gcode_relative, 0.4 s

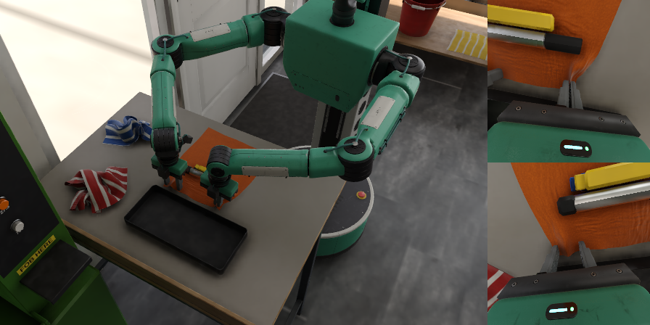R 688 -229 813, 0 0 -100, -15 99 0, 40. L 661 -57 820, 0 -9 -100, -11 99 -9, 2. Base. Camera 1279 500 1941, -54 -39 -75, -59 81 0

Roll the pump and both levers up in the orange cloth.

T1 G91 G1 X0.0 Y0.2 Z0.0 A-0.4 B-0.1 C0.0 S31.6
T2 G91 G1 X0.5 Y-2.7 Z-0.5 A-0.9 B0.0 C0.0 S2.0
